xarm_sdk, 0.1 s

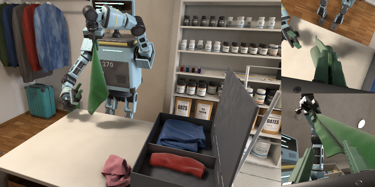R 442 -83 1051, 7 60 80, 66 57 -49, 53. L 431 53 1327, -38 -8 -92, -18 98 -1, 3. Base. Camera 1455 673 1467, -89 -28 -35, -31 95 4
right.set_servo_cartesian([442.2, -82.6, 1051.2, -31.4, -21.2, -37.0])
right.set_gripper_position(407)
left.set_servo_cartesian([430.8, 53.1, 1327.3, -179.3, -22.7, -170.0])
left.set_gripper_position(22)
base.move(0.0, 0.0, 0.0)

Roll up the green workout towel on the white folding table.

right.set_servo_cartesian([447.3, -78.1, 1051.2, -28.1, -23.9, -44.4])
left.set_servo_cartesian([435.6, 52.6, 1326.9, -179.0, -22.8, -163.1])
left.set_gripper_position(5)
